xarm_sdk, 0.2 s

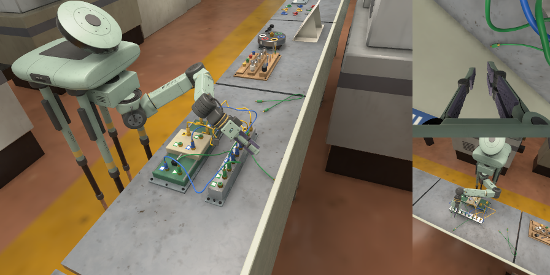R 848 -70 183, 75 4 -66, -45 77 -46, 24. Base. Camera 1083 -825 893, -39 67 -63, 90 43 -9
arm.set_servo_cartesian([847.6, -69.6, 183.1, -145.4, 36.4, -127.5])
arm.set_gripper_position(169)
base.move(0.0, 0.0, 0.0)

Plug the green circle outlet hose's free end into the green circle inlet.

arm.set_servo_cartesian([857.4, -68.3, 165.1, -151.7, 41.0, -138.4])
base.move(0.0, -0.1, 0.0)
